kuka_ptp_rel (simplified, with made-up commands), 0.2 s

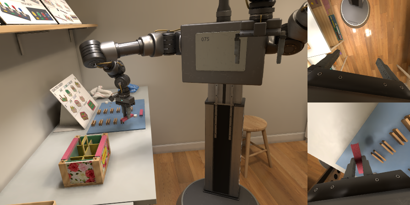R joints 92 39 124 135 63 -23 -67, 139 -518 73, 0 0 -100, -20 -98 0, 20. L joints 141 26 -99 129 -69 44 -162, 355 150 439, 0 0 -100, 0 100 0, 110. Torso joints 765. Base. Camera 1134 149 576, -84 -41 -34, -41 91 -8

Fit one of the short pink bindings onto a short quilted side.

R: PTP_REL {A1 3.66, A2 -7.79, A3 -3.41, A4 -0.61, A5 -0.66, A6 4.23, A7 15.69}
R: GRIP(0.0)
L: PTP_REL {A1 0.12, A2 -0.04, A3 0.19, A4 0.20, A5 0.10, A6 0.08, A7 0.37}
